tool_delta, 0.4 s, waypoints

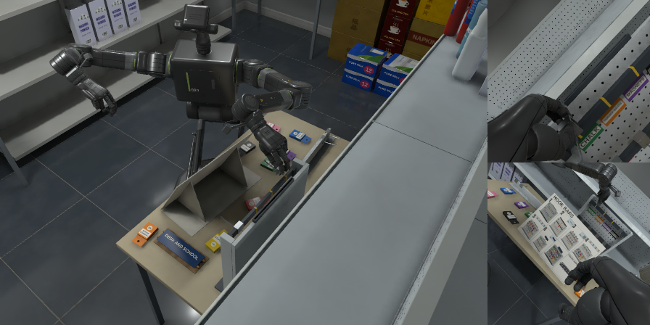R -538 934 1205, 8 100 -3, 91 -8 -40, 30, tips 15 37 124, 21 83 125, 0 83 126, -9 33 67, -19 34 61. L 109 928 892, 28 93 -22, -57 35 74, 10, tips 18 -58 116, 22 -85 126, 4 -82 127, -10 -33 67, -20 -34 60. Base. Camera 1279, 0 71 70, 100 0 0

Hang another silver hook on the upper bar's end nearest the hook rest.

R500500500500500500499t500501500i502500500m500500500r500500501l501500500 L498500501500500500490t502485489i500510500m500506499r500500500l501499500 B500500500
